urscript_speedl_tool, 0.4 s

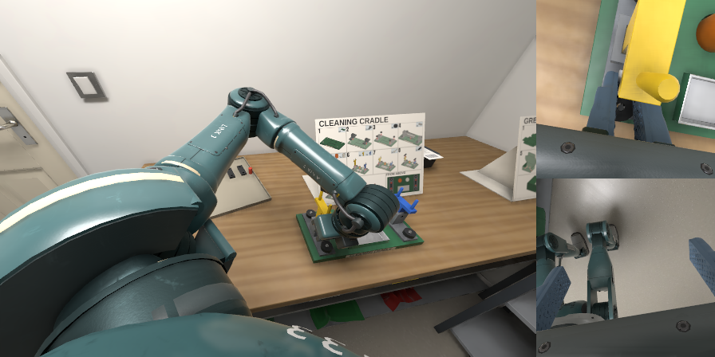R 435 145 -134, 0 100 0, 65 0 -76, 110. L 151 403 287, -8 91 40, 99 1 17, 15. Base. Head 49 37. Camera 466, 0 60 80, 100 0 0

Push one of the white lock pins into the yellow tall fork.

speedl(in_tool([0.000, 0.000, 0.000, 0.00, 0.00, 0.00]), a=5) # right
rq_move(0) # right
speedl(in_tool([0.012, 0.000, 0.004, 0.00, 0.00, 0.01]), a=5) # left
rq_move(255) # left
set_base([0.000, 0.000, 0.000])
set_head([0.00, 0.00])
